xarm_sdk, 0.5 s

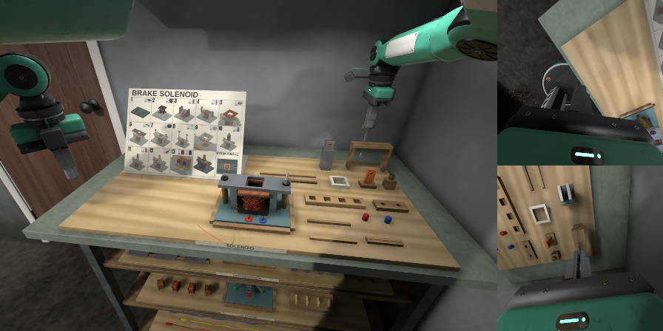R 641 -613 191, 0 -1 -100, 99 -15 0, 4. L 378 193 177, 1 0 -100, 64 -77 1, 0. Base. Camera -66 -195 448, 86 -2 -50, -3 -100 0
right.set_servo_cartesian([640.9, -613.1, 190.8, 179.9, 0.4, 81.1])
right.set_gripper_position(29)
left.set_servo_cartesian([377.6, 193.1, 177.1, 179.6, -0.1, 39.5])
left.set_gripper_position(0)
base.move(0.0, 0.0, 0.0)

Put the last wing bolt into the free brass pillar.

right.set_servo_cartesian([620.1, -565.0, 271.8, 179.9, -0.1, 81.1])
right.set_gripper_position(2)
left.set_servo_cartesian([377.4, 193.4, 177.1, 179.5, -0.2, 39.5])
base.move(0.0, -0.1, 0.0)
